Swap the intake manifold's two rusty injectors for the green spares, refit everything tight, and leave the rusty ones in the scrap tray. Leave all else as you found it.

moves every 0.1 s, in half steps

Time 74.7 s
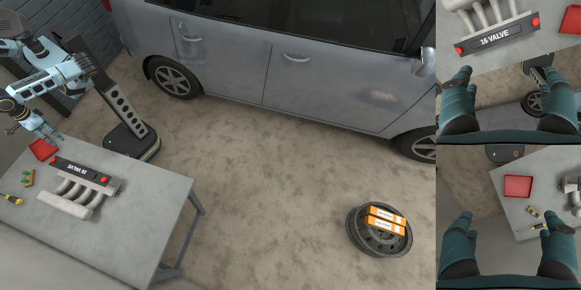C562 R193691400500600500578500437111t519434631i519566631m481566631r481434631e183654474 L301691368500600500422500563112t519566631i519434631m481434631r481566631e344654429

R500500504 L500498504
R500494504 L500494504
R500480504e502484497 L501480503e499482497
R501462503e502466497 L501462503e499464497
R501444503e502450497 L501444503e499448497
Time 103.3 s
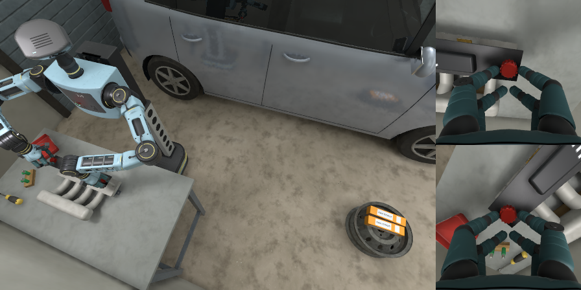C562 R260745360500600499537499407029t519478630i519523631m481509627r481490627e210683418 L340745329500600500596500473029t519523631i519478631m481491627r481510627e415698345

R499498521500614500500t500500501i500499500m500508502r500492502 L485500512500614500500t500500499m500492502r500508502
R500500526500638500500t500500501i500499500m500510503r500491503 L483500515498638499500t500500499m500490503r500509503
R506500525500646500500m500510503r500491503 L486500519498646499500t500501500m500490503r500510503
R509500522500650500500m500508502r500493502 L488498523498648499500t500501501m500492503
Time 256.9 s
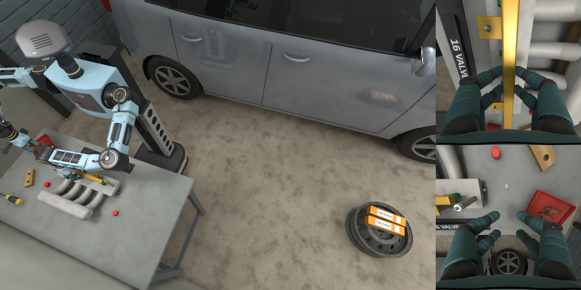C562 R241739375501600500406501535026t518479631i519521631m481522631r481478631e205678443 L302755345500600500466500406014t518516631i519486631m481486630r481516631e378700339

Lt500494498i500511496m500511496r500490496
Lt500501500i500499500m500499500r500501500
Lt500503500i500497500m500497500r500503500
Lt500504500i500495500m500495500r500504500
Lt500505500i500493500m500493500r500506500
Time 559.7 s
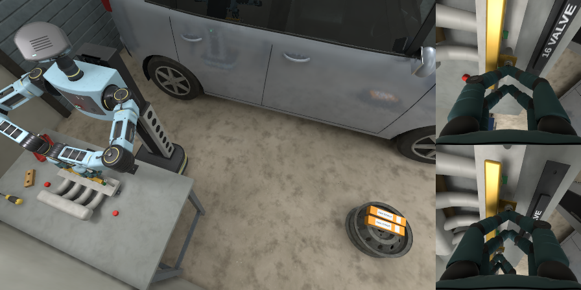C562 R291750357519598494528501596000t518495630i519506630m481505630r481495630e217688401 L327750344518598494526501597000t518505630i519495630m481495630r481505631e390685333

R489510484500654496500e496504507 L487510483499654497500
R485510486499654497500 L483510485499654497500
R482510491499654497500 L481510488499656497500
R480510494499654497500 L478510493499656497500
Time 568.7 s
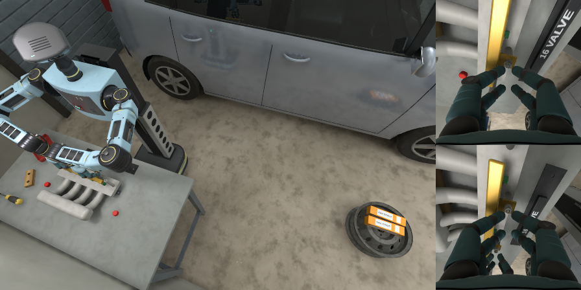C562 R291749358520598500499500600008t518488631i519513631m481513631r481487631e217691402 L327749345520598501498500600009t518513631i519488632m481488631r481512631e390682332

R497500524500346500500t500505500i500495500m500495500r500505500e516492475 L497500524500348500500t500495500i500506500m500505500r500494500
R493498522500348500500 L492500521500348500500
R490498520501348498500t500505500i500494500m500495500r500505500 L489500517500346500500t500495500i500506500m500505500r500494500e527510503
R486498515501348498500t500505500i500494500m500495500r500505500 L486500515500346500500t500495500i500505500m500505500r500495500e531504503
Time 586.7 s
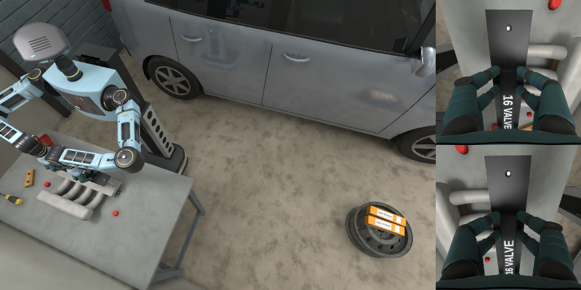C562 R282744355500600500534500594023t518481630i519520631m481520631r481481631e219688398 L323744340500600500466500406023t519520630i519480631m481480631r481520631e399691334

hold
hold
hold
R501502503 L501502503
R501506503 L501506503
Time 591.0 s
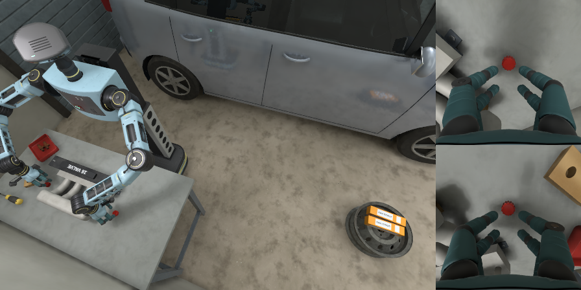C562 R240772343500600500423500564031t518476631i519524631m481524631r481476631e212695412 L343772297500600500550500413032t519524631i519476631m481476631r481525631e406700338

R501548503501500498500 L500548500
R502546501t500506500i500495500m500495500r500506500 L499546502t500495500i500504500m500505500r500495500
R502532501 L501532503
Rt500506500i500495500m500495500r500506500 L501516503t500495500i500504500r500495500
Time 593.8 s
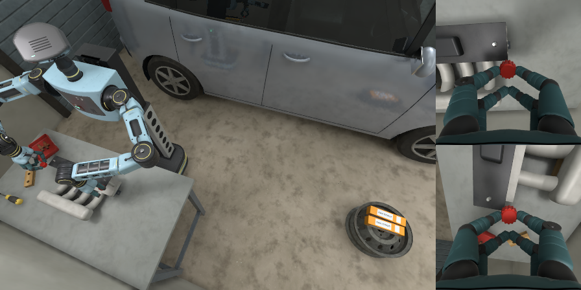C562 R254741355500600500496500400020t518483630i519519631m481507627r481496627e209684417 L341742320500600499593500464020t519517630i519481630m481494626r481506626e415691340

R545498538500390500500 L496490573503460499500
R534500528500418500500 L498494556503472499500
R520500517500450500500 L499498532503484499500
hold
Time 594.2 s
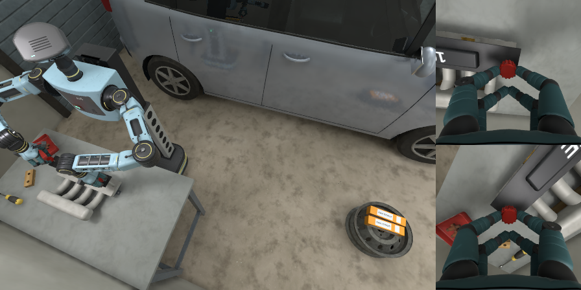C562 R259741359500600500541500409020t518483630i519519631m481507627r481496627e209684417 L340741329500600500598500479020t519517630i519481630m481494626r481506626e416690340

R503500502501492498500
hold
hold
R501498503t500515495r500510495 L501498503
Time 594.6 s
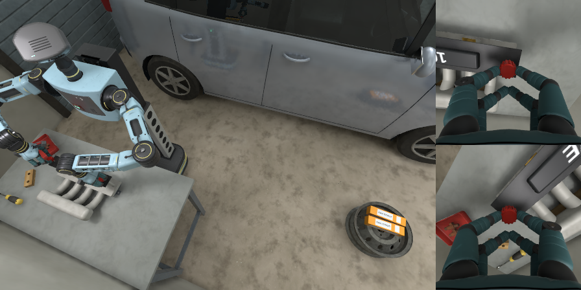C562 R259741359501600500542500409020t518483630i519519631m481507627r481496627e209684417 L340741329500600500598500479020t519517630i519481630m481494626r481506626e416691340

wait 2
R501498503i500475489m500490495r500509495
Rt500514495i500476490m500492496r500508496
Rt500513495i500477490r500507496
Rt500513496i500478491m500493497r500506497
Rt500512496m500494497
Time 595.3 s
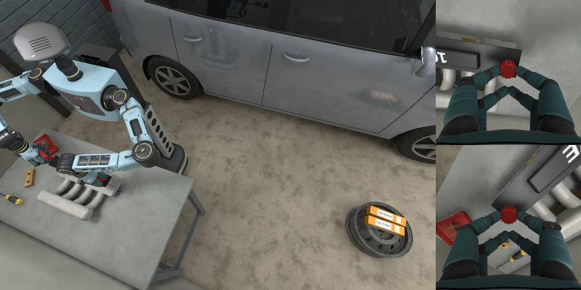C562 R259741360501600500542500409020t518483631i519519631m481507627r481495627e209684417 L340741329500600500598500479020t519517630i519481630m481494626r481506626e416690340

Ri500479491
Ri500479492m500494498
R501502503t500511496i500480492m500495498r500505498 L502502501
R500508504499500502500 L502508501
R500514504i500481493m500496498r500504498 L504514500
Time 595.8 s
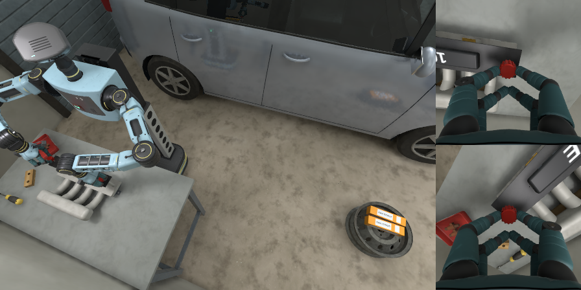C562 R259741360500600500542500409020t518483631i519519631m481507627r481495627e209684417 L340741329500600500598500479020t519517630i519481630m481494626r481506626e416691340

R500518504 L503518502
R502518504 L502518501
R501516503i500482493 L502516501
R501514503t500510497 L502512501
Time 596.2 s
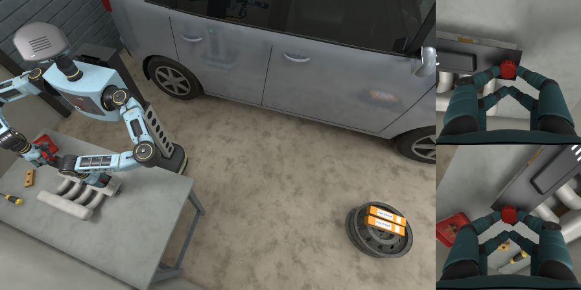C562 R259744360500600500542500409020t518483631i519519631m481508627r481495627e209685417 L341744329500600500598500479020t519517630i519481630m481494626r481506626e416692341

hold
L501502503497500501500
hold
hold
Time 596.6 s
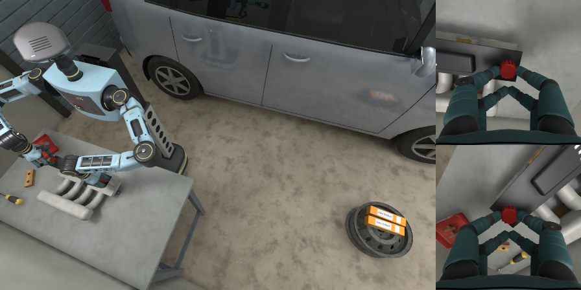C562 R259745360500600500542500409020t519483631i519520631m481508627r481495627e209686417 L341745329500600499598500479020t519517630i519481630m481494626r481506626e416692341

Rm500497498r500503498 L499500502500500500500
R500500504500508500500 L499500502500508500500
R499500509500548500500 L492500505500548500500
R499498516500594500500i500480492m500495498r500504498e496496510 L485498509500594500500
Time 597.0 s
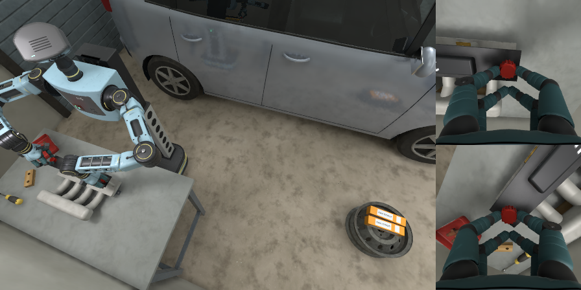C562 R259745361500600500529500404020t518483631i519519631m481508627r481495627e209686417 L340745329500600500594500465020t519517630i519481630m481494626r481506626e416692341

R501498522500630500500t500511496i500479492m500494498r500506498e498498511 L480498516500630500500
R504498524500644500500t500512496e498500511 L483498520498644499500
R508498524500650500500e495500511 L487498525498650499500
R512500522500650500500i500480492r500505498 L493500526498650499500e493498496
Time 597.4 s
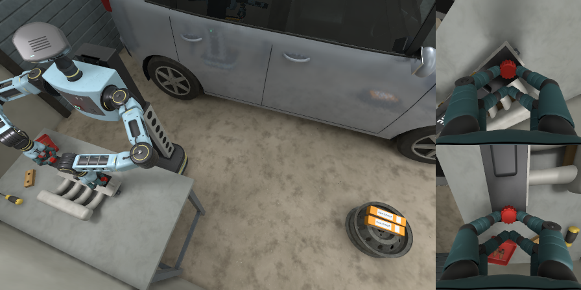C562 R260745364500600500449500414020t518483631i519519631m481507627r481495627e208685420 L337745331500600499538499408020t519517631i519481630m481494626r481506626e414691339

R517500518500650500500t500511496i500482493m500496498r500504498 L497500527500650500500e497496498
R519498514500650500500t500510497m500497499r500503499 L502500527501650498500e501488498
R521500511500652500500i500483494m500498499r500502499 L507500526500650500500
R523500505500652500500t500510497i500484494 L513500525500650500500
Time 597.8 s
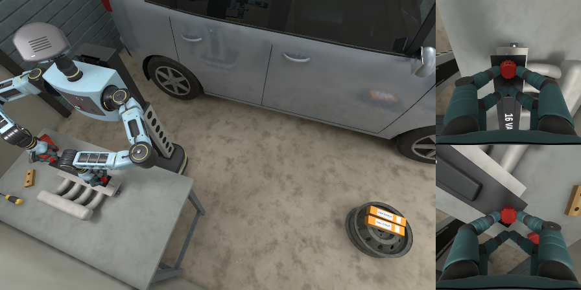C562 R263745366500600500401500483020t518482631i519519631m481508628r481495627e208685419 L337745335500600500454500411020t519517631i519481630m481494626r481506626e413690339

R523500500500652500500t500509497m500498499r500501499 L518500521500650500500
R524500496500650500500i500486495m500499499 L521500516500650500500
R520500491500650500500r500500499 L524500510498650499500
R517500487500650500500i500485495m500498499r500502499 L526500507498650499500
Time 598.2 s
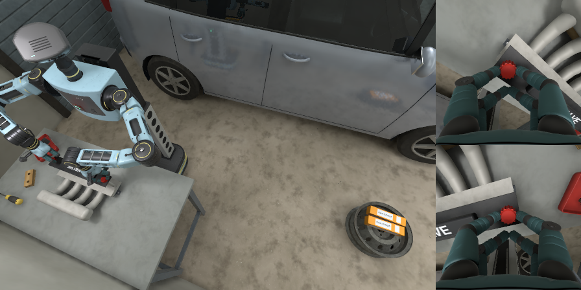C562 R267745365500600500424500565021t518482631i519519631m481508627r481494627e209687416 L340745338499600499402499478020t519517631i519481630m481494626r481506626e417689340

R515500483500652500500t501512496i500483493m500496498r500504498 L526500500498650499500
R512500481500652500500t501513495i500481492m500494497r500506497 L525500494501652498500e518488509
R506500480500652500500t500514495m500493497r500506497 L522500491501652498500
R499500478500650500500i500480492e509502482 L520498487500650500500
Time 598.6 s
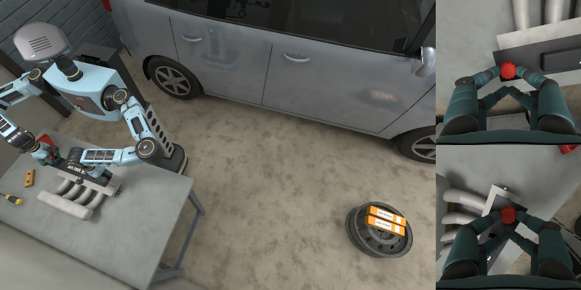C562 R268745362500600500501500600020t518482631i519518631m481507627r481495627e211689412 L344745337500600500421500561020t519517631i519481630m481494626r481506626e420688342

R494500480500650500500t500514495i500479491m500493497r500507497e506498487 L516500482500650500500
R490500482500650500500 L511500479498650499500
R486500484500652500500 L505500477498650499500
R481500488500652500500 L500500477498650499500
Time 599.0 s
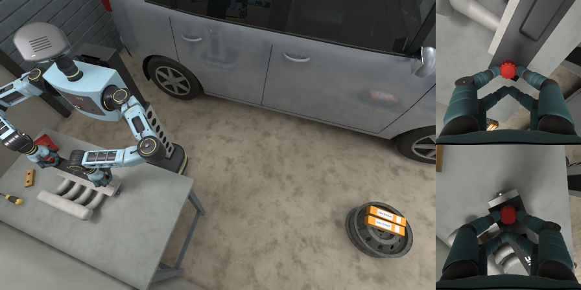C562 R267745358500600500577500564020t518482631i519518631m481507627r481495627e211689411 L346745334500600500496500600020t519517631i519481630m481494626r481506626e422687343

R479500492500652500500i500480492r500506497 L495500478500650500500
R478500498500650500500 L489500479498650499500e486494491
R477500502500650500500 L486500482498650499500e483492489
R479500508500642500500t500510497i500485495m500496498r500504498 L482500487498644499500t500488496i500519493m500507497r500492497
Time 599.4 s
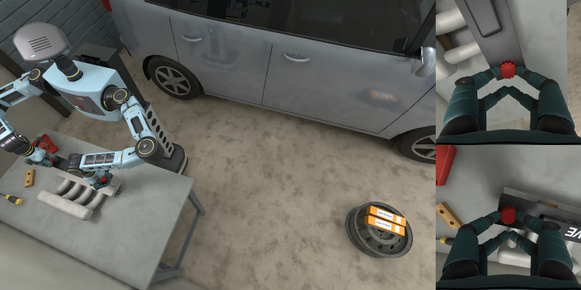C562 R263745357500600500598500482020t518482631i519518631m481507627r481495627e211690413 L345745330500600500574500568020t519517631i519481630m481494626r481506626e421686342

R484500507500604500500t500503499i500495498m500499499r500501499 L486500491500604500500t500496499i500507498m500503499r500497499
R491500506500558500500t500499500i500501500m500501500r500499500 L490500496500558500500t500501500i500499500m500499500r500501500
R498500503500524500500t500497500i500503500m500503500r500497500 L496500500500524500500t500503500i500497500m500497500r500503500
R501500503500502500500t500495500i500504500m500505501r500495501 L499500502500500500500t500504500i500496500m500496500r500504500
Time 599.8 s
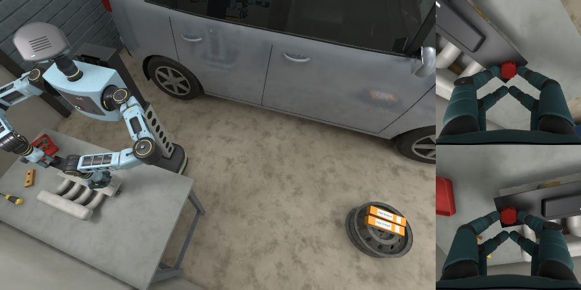C562 R261745358500600500586500449025t518480631i519521631m481509627r481493627e210691414 L343745329500600500593500537025t519520631i519479631m481492627r481508627e419686341

R507498500500456500500t500495499i500505499m500509502r500488502 L506500506499454502500
R514498497500406500500t500498500i500502500m500510503r500487503e504492486 L512498510499406502500i500499500
R521498497498370499500m500509503r500489503 L515498517500370500500m500492502r500507502
R525500502498354499500i500499500m500507502r500493502 L516498520500356500500m500490503r500509503
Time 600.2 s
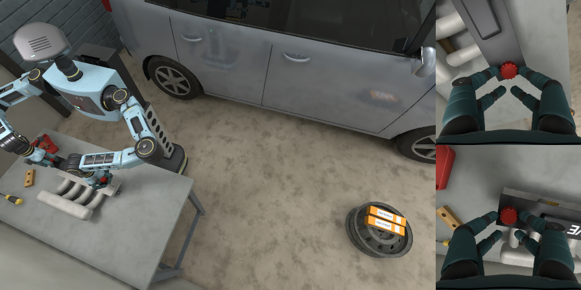C562 R264745357500600500600500498031t518476631i519524631m481519630r481480630e211690413 L345745331500600500561500579029t519523631i519477631m481487628r481513628e420686342

R525498506500350500500r500496501 L511500524500350500500m500490503r500510503
R521498511500350500500 L507500526500350500500m500493502e507502504
R519500514500350500500 L503500525500348500500m500495502r500505502e502500501
R516500520500348500500 L497500524500348500500e501500498
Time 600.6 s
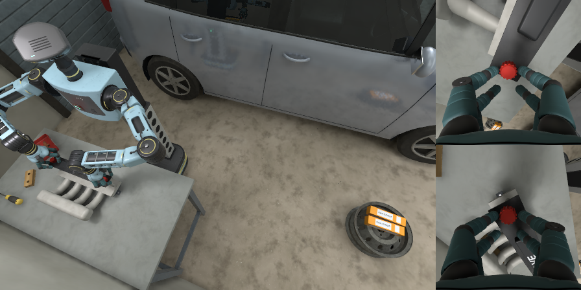C562 R267745359500600500566500575030t518477631i519524631m481522631r481478631e211690411 L346745334500600500479500598029t519523631i519477631m481478630r481521630e422687343

R512500522500348500500 L491498522500348500500r500502501e492504495
R508498524500348500500 L486498522500350500500e488506493
R503498525500350500500 L484498518499350502500e484508492
R496500526500350500500 L480500513499350502500e480508490
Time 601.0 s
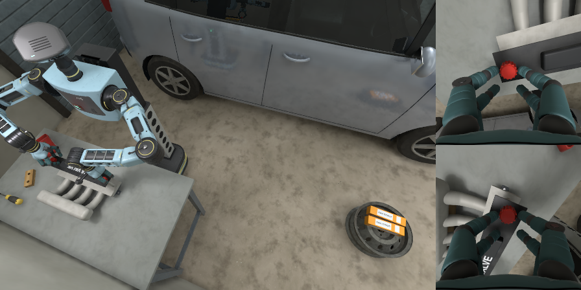C562 R268745362500600500484500599030t518477631i519524631m481522631r481478631e211689412 L343745337500600499412500547029t519523631i519477631m481477631r481523631e420688342

R491500525500350500500 L478500509499348502500e479508489
R487500520500350500500 L476500504502348501500e479510489
R484498518500350500500 L477500500502348501500e474506488
R482498514500348500500 L478498493500348500500e479506489
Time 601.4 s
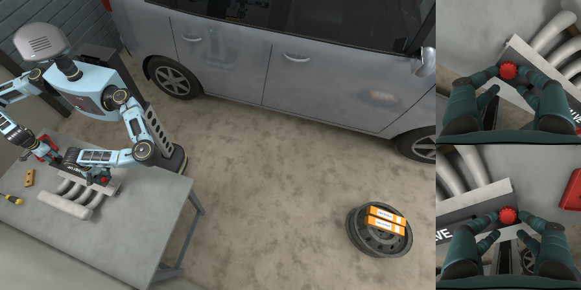C562 R266745366500600500414500551030t518477631i519524631m481522631r481478631e209688416 L339745338500600500408500461029t519523631i519477631m481477631r481523631e417689340

R479500511500348500500 L481498488500350500500
R478500505500348500500 L485498486500350500500
R478500498500350500500e497492512 L490500482500350500500
R478498493500350500500e497490508 L494500480499348502500
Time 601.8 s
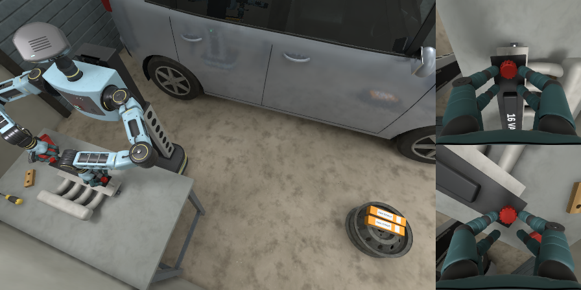C562 R262745366500600500406500466030t518477631i519524631m481522631r481478631e208687419 L337745335500600500470500404029t519523631i519477631m481477631r481523631e414690339

R480498490500350500500e498488503 L499500478499348502500
R484498488500348500500 L504500479500350500500
R487498483500348500500 L508498479500350500500
R494498480500348500500t500506499i500495500m500496500r500504500 L513498482500350500500t500495500i500504500m500505500r500495500e507500504
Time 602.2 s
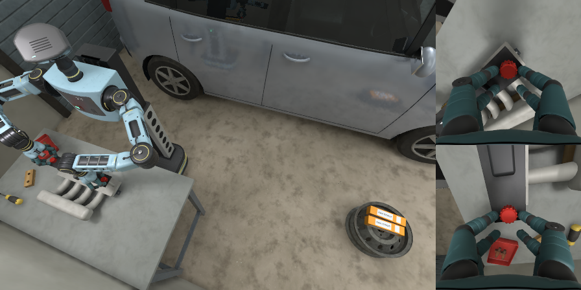C562 R259745363500600500466500406030t518477631i519523631m481522631r481478631e208685420 L338745331500600500554500416029t519523631i519477631m481477631r481522631e414692339

R498500477499348502500 L518500486500348500500
R501500479499358502500t500505500m500496500r500504500 L519500488500356500500t500495500i500504500m500505500r500495500
R504500486500398500500t500499500i500501500m500496500r500504500 L515500495500398500500t500499500i500501500m500501500r500499500
R501498494500444500500t500503499i500494499m500495499r500504499 L508500498500444500500t500493498i500510497m500509497r500491497
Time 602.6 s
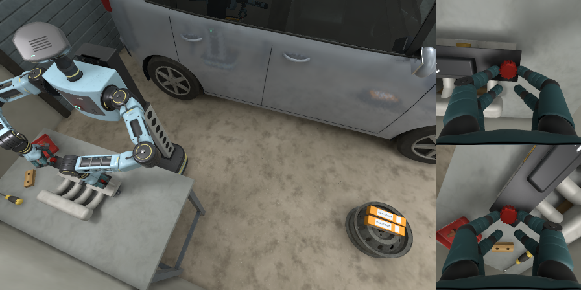C562 R260745360500600500538500407025t518480631i519521631m481518631r481483631e209685417 L340745329500600500597500474025t519520632i519479631m481482631r481518631e416692340

Rt500509496i500485495m500487495r500512495 Lt500487495i500519493m500517493r500483493
Rt500515494i500477490m500480491r500520491 Lt500483493i500524490m500522490r500478490
Rt500515494i500476489m500482491r500518491 Lm500515492r500485492
Rt500516494i500475489m500488494r500513494 Lt500483494i500525490m500511495r500489495
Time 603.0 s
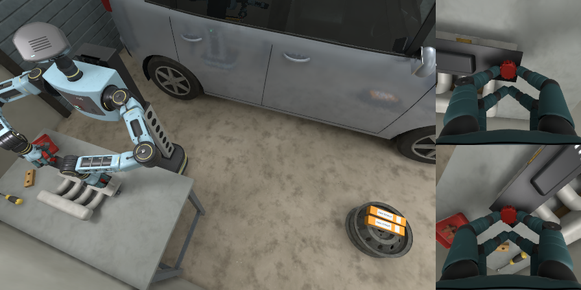C562 R260745360500600500542500409020t518482630i519519631m481506626r481494626e209685417 L341745329500600500598500479021t519518631i519481631m481494626r481506626e416692341

R500498507500526500500r500510495 L495498504499526502500
R499498513500574500500 L489498507500572500500i500525489
R499498521500616500500 L485498512500616500500
R501498524500640500500 L482500517498640499500
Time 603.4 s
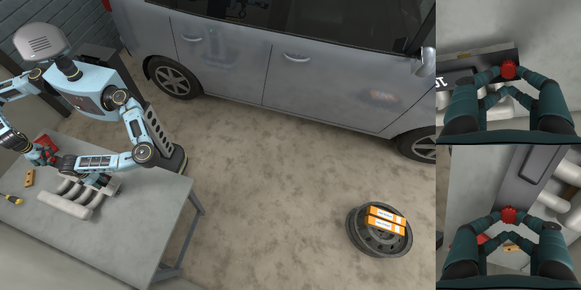C562 R259745362500600500500500400020t518482630i519519631m481506626r481494626e208685418 L339745330500600500580500440021t519518631i519481631m481494627r481506627e415692340

R506498525500646500500 L486500522500648500500e488492493
R511498524500650500500e497500508 L490500524500650500500
R515498521500650500500e499496502 L496498526500650500500
R518498516498650499500 L500500526500650500500
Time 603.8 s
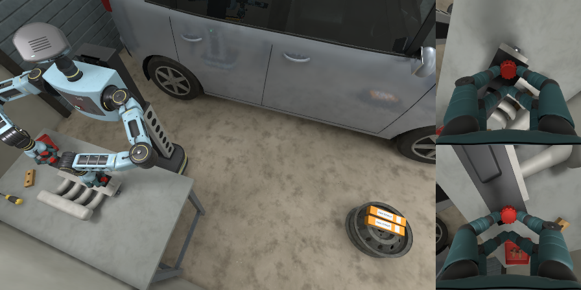C562 R261745365500600500424500435020t518482630i519519631m481506626r481494626e208686420 L337745333500600500506500400021t519518631i519481631m481494627r481505627e413691339

R521498511500650500500 L506500525500650500500
R524498508500652500500 L511500524498650499500
R524500503500652500500 L515500521498650499500
R523500498500652500500 L520500517500650500500
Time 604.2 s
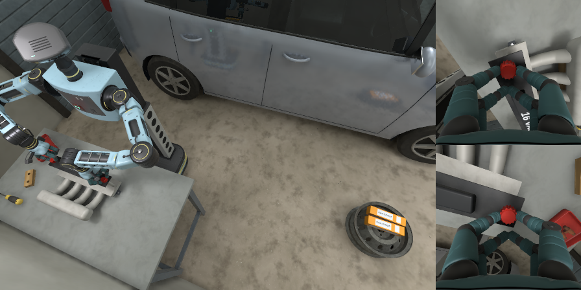C562 R265745366500600500401500516020t518482630i519518631m481506626r481494626e208687418 L338746337500600499428500431021t519518631i519481631m481494627r481505627e414690339

R521500492500650500500 L522500514500650500500e521488508
R519498488500650500500 L525500509500650500500
R517500485500652500500 L524500503500650500500
R512500481500652500500e510504476 L525500497501650498500
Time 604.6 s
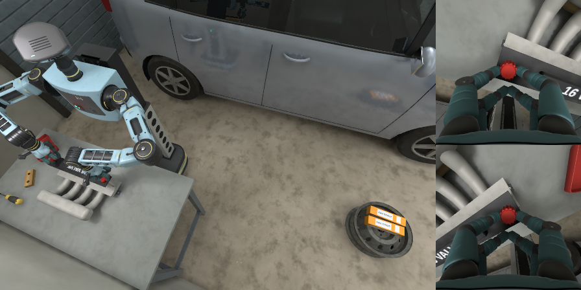C562 R268745364500600500449500586020t518482630i519518631m481506626r481494626e210688414 L342746338500600500401500511021t519518631i519481631m481494627r481505627e418689341

R507500481499652502500e509502478 L523498493500650500500
R501498479499650502500e505500484 L522500488498650499500
R497498479500650500500 L518500483498650499500
R491498480498650499500 L513500480498650499500
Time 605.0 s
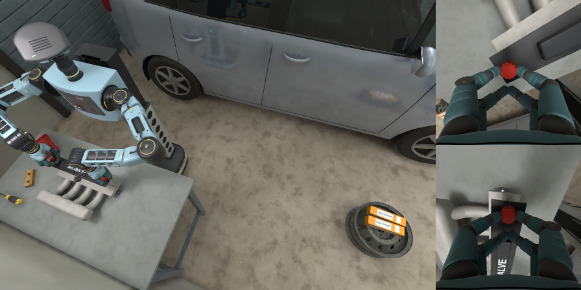C562 R268745360500600500533500594020t518482630i519518631m481506626r481494626e211689411 L345746336500600500445500583021t519518631i519481631m481494627r481505627e421688343

R487500483500652500500 L508500479500650500500
R482500487500652500500 L503500476500650500500e498490499
R480500490500652500500 L498500477498650499500
R479500496500650500500 L492498479498652499500
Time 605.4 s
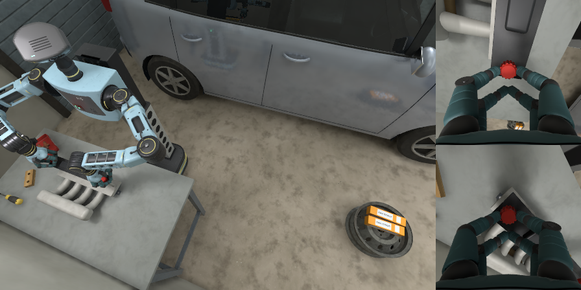C562 R265746357500600500594500535020t518482630i519518631m481506626r481494626e211690411 L346746332500600500528500596021t519518631i519481631m481494627r481505627e422686343

R478500501500650500500e495500511 L488500481498652499500
R478498505500650500500 L483500485498650499500
R481498507500626500500t500508498i500487496m500495498r500505498 L483500489498624499500t500491497i500513495m500506497r500494497
R489498507499580502500t500499500i500499500m500500499r500501500 L489498495500580500500t500501500i500500501m500501500r500501500
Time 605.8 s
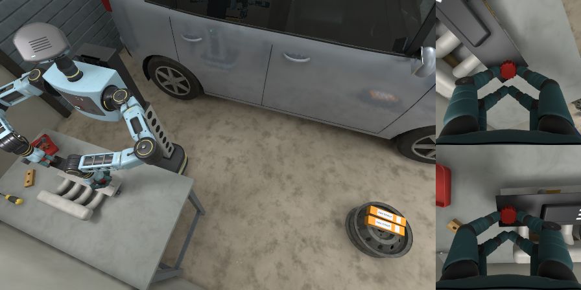C562 R262746357500600500590500457021t518482630i519519631m481506627r481494626e210690414 L344746329500600500588500547021t519519631i519481631m481494627r481506627e419686342

R495500504499538502500t500498500i500502500m500502500r500498500 L494500499500538500500t500502500i500498500m500498500r500502500
R498500503500514500500t500496500i500504500m500504500r500496500 L497500501500514500500t500504500i500496500m500496500r500504500
R503500502500480500500 L502500504500480500500t500504500i500496500m500495500r500504500
R511500497500430500500 L509498508500430500500i500497500r500503500
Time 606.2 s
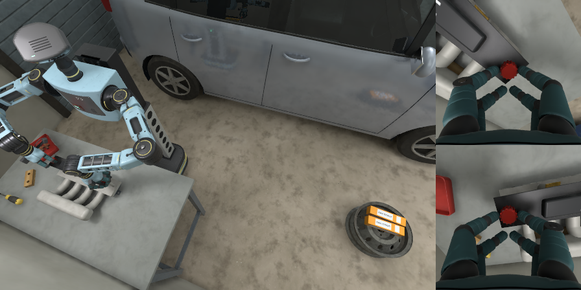C562 R262746358500600500589500454028t518478631i519522631m481510627r481491627e210691414 L343746329500600500590500543030t519523631i519477631m481490627r481510627e419686341

R518500497500384500500t501500500m500508502r500492502 L516498512500386500500t500501500i500500499m500492502r500508502e516496508
R524498499500360500500m500510503r500490503 L517500518500360500500t500499500i500501500m500490503r500510503
R524498503500352500500t500500501m500510504r500490504 L515500521500352500500t500499500m500491503r500510503
R524498508500350500500m500507503r500493503e502492489 L508500524500350500500i500500501m500493502r500507502
